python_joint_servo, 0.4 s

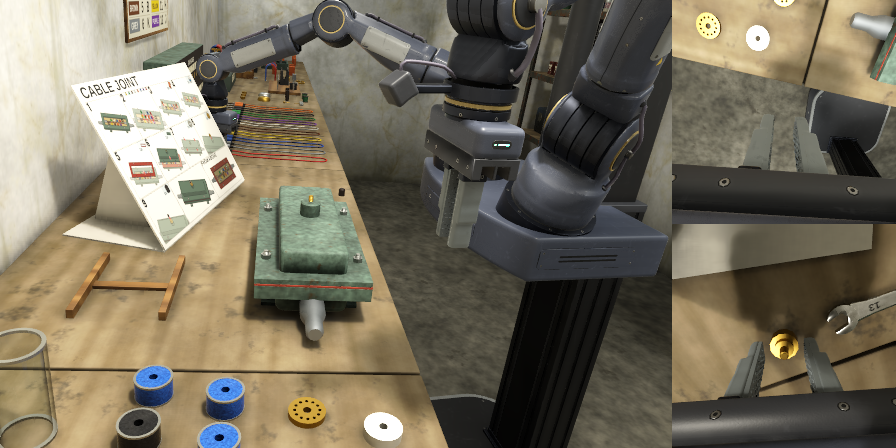R joints 23 63 -6 42 -14 66 -85, 605 -469 28, 0 0 -100, 90 -45 0, 37. L joints 31 12 5 96 -21 64 -18, 392 434 217, 0 0 -100, 0 -100 0, 18. Torso joints 587. Base. Camera 655 908 427, -25 -89 -38, -97 24 9
right.servo_j([0.407, 1.107, -0.109, 0.739, -0.240, 1.153, -1.475])
right.gripper.move(0.037)
left.servo_j([0.540, 0.213, 0.095, 1.675, -0.372, 1.126, -0.309])
left.gripper.move(0.018)
torso.move(0.587)
base.move(0.000, 0.000, 0.000)

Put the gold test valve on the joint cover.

right.servo_j([0.415, 1.128, -0.108, 0.735, -0.241, 1.133, -1.476])
